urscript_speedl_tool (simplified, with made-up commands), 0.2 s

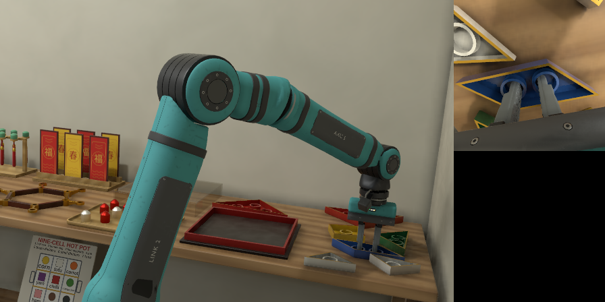R 380 449 1246, 0 100 0, -96 0 28, 24. Camera 468, 1 18 98, 100 -7 0

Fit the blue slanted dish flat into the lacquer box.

speedl(in_tool([0.003, -0.001, -0.002, 0.00, 0.00, 0.00]), a=5)
rq_move(211)
